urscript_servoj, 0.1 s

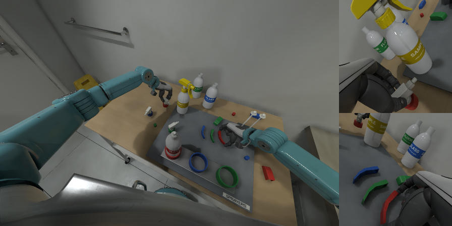R joints 26 52 -45 112 39 -50 38, 449 -210 850, -5 20 -98, 97 25 0, 47, tips 15 6 124, 15 91 125, 6 44 73. L joints 67 26 -66 65 73 -54 -14, 610 136 903, -4 0 -100, -71 70 3, 13, tips 15 -31 124, 20 -60 125, 4 -58 125. Torso joints 347. Base. Camera 129 15 1397, 61 12 -78, 20 -98 0
servoj([0.4559, 0.9061, -0.7781, 1.9467, 0.6835, -0.8812, 0.6573]) # right
rq_move(131) # right
set_thumb([0.015, 0.006, 0.124]) # right
set_index([0.015, 0.091, 0.125]) # right
set_middle([0.006, 0.044, 0.073]) # right
servoj([1.1742, 0.4613, -1.1579, 1.1288, 1.2673, -0.9358, -0.2432]) # left
rq_move(220) # left
set_thumb([0.015, -0.031, 0.124]) # left
set_index([0.020, -0.060, 0.125]) # left
set_middle([0.004, -0.058, 0.125]) # left
set_torso([0.347])
set_base([0.000, 0.000, 0.0000])

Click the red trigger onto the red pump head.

rq_move(173) # right
set_thumb([0.016, 0.018, 0.124]) # right
set_index([0.016, 0.079, 0.126]) # right
set_middle([0.006, 0.044, 0.070]) # right
rq_move(255) # left
set_thumb([0.015, -0.043, 0.121]) # left
set_index([0.021, -0.054, 0.123]) # left
set_middle([0.004, -0.053, 0.123]) # left
